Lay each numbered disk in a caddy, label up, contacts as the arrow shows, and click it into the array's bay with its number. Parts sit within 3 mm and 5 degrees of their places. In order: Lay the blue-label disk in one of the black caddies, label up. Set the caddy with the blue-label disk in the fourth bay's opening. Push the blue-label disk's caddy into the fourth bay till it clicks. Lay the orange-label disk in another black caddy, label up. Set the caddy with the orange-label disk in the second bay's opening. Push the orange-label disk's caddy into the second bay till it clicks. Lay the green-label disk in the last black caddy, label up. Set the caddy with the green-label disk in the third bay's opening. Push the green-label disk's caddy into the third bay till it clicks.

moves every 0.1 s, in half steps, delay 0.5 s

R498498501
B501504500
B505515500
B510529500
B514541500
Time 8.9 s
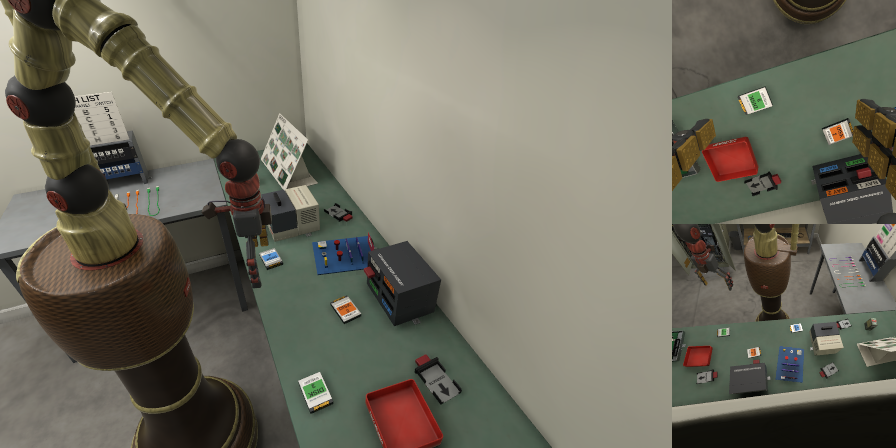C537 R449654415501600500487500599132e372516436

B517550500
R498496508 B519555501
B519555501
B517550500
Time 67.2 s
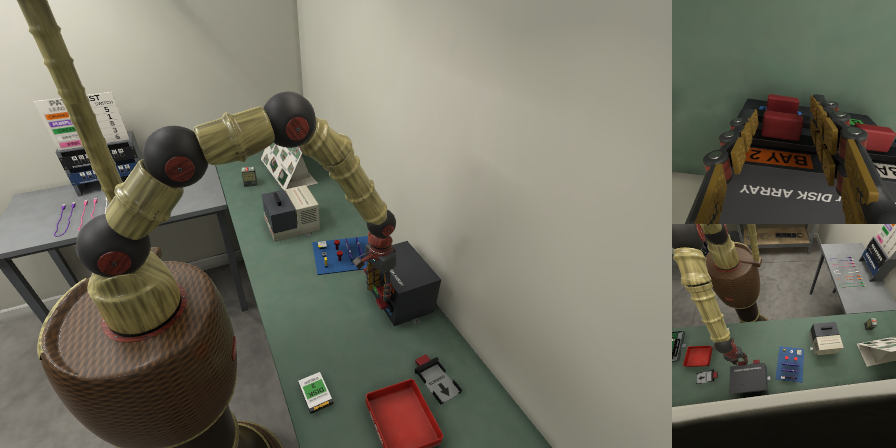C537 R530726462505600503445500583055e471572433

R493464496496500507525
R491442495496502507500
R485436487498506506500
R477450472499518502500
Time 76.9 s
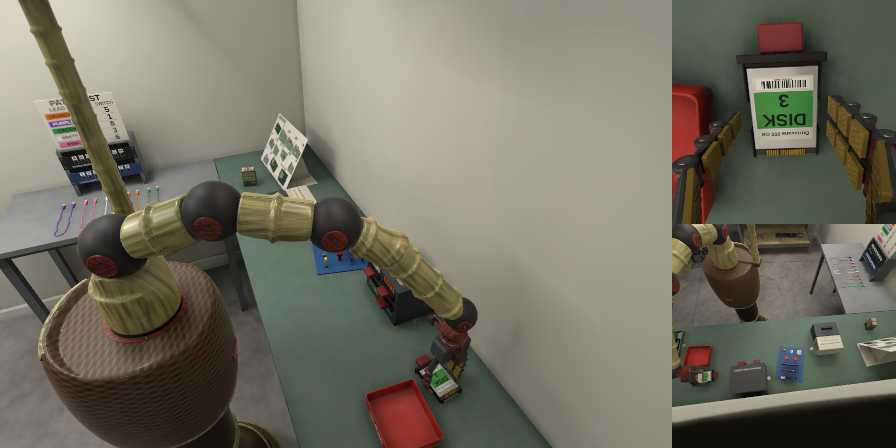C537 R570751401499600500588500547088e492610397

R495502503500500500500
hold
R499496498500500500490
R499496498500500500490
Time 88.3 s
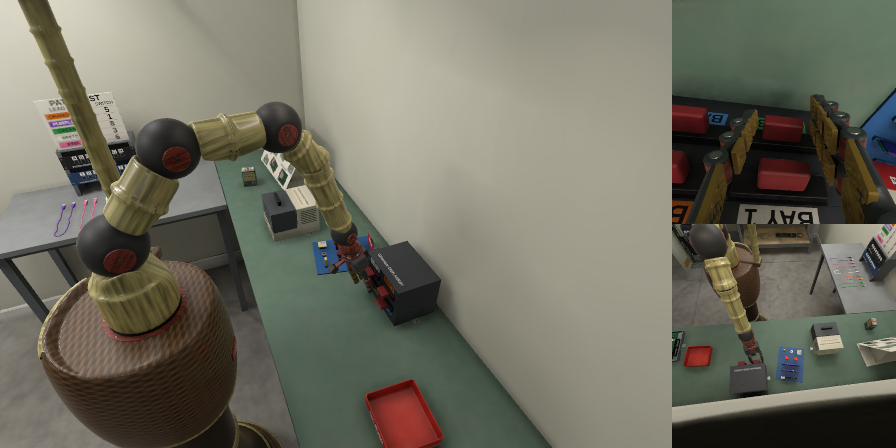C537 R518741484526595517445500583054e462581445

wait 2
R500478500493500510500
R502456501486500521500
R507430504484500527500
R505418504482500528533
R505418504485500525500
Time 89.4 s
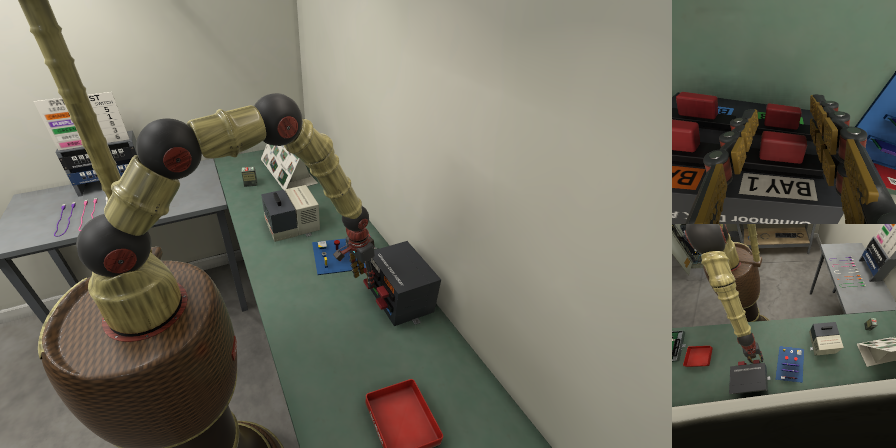C537 R519729485509599506444500583054e462575445

R480404490500522500500
R476422489500524500500
R480450490499520502500
R490476493499512502500
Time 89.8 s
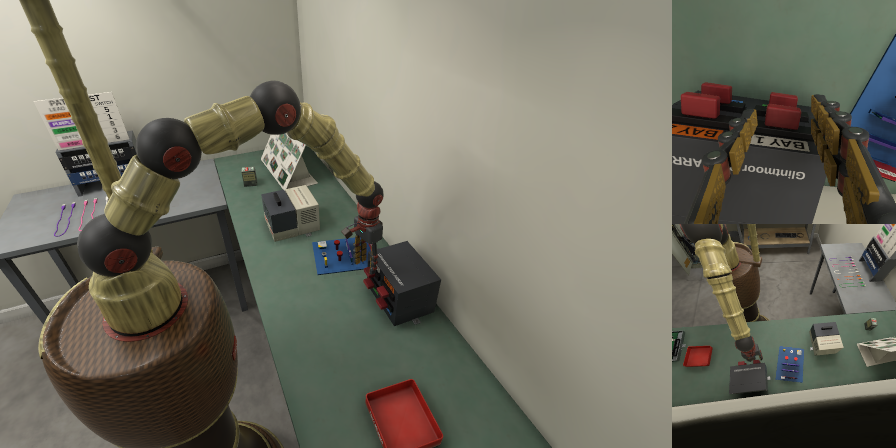C537 R520714485500600500446500584063e460567444

R497492497
hold
hold
hold
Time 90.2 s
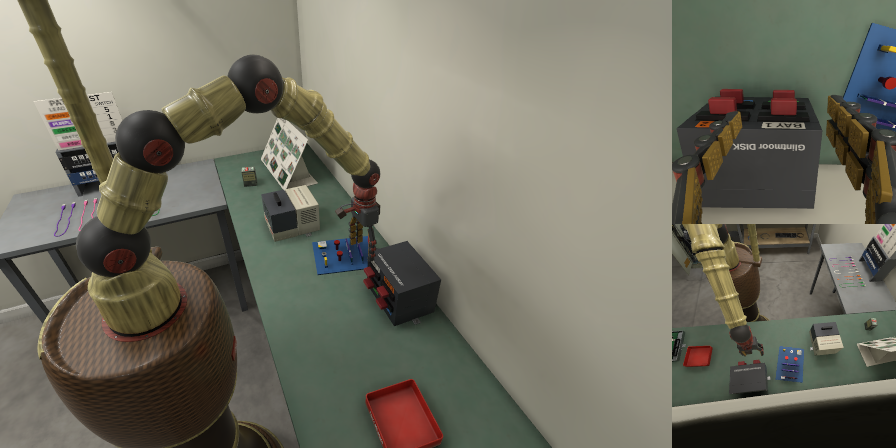C537 R515698483501600501460500591087e454555440

hold
hold
R499496498
hold
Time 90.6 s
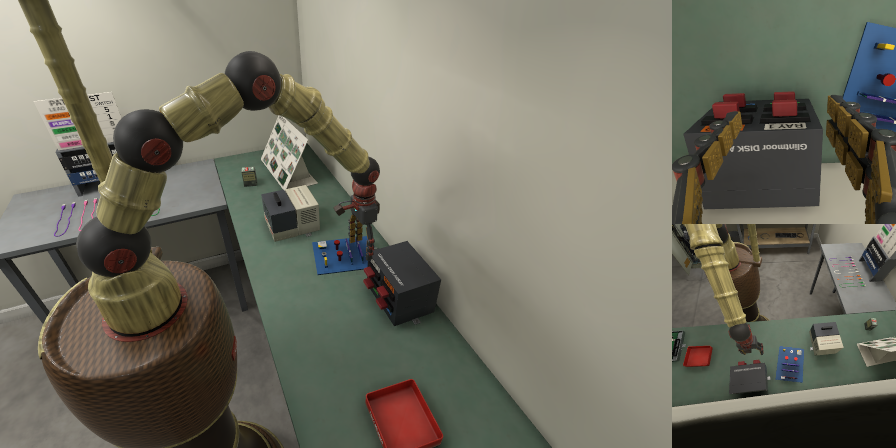C537 R515698484500600500461500592087e453555440

hold
hold
hold
hold
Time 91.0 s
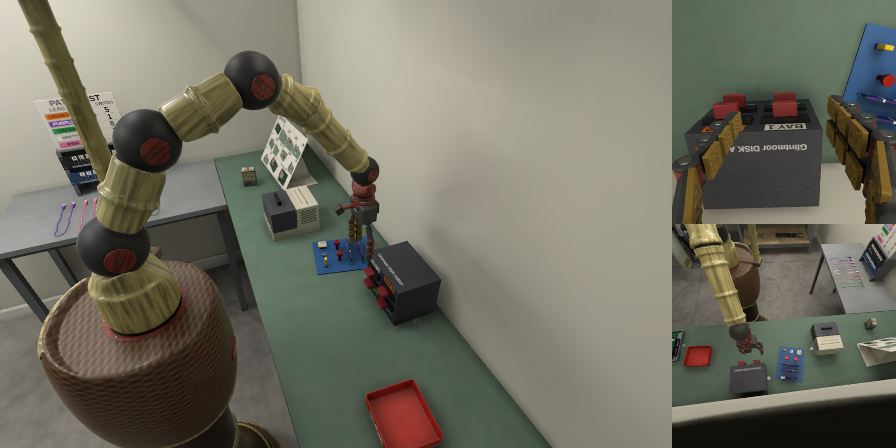C537 R515698483500600500461500592087e453555440

hold
hold
hold
hold
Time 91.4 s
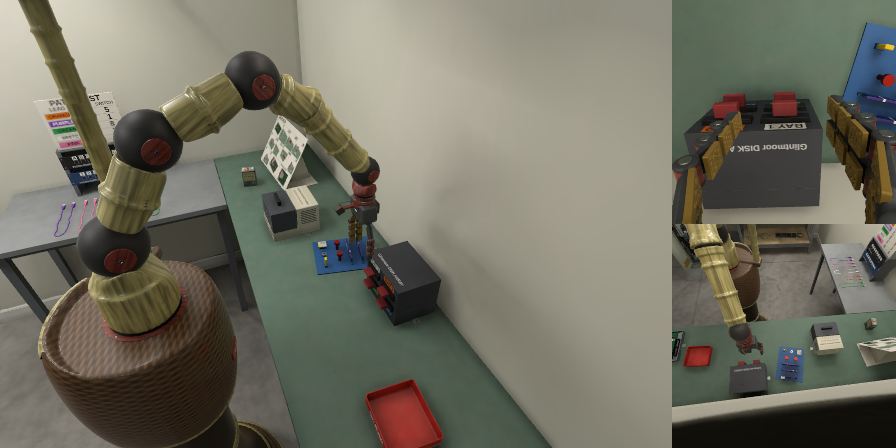C537 R515698483500600500461500592087e453555440

hold
hold
hold
hold
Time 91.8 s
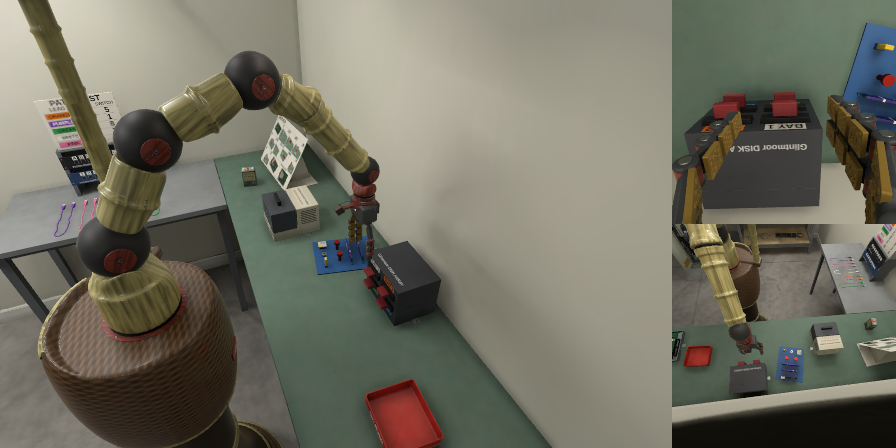C537 R515698483500600500461500592087e453555440

done
